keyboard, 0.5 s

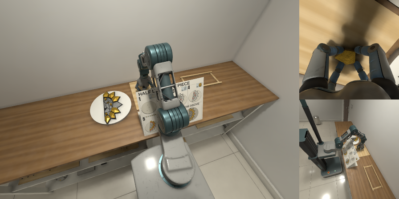R -39 715 645, 0 100 0, -100 0 7, 51, tips 0 -35 157, 35 0 157, 0 35 158, -35 0 157. Base. Camera 741, 0 79 62, 100 0 0

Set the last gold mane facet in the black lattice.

> a3 r13 s2 x15
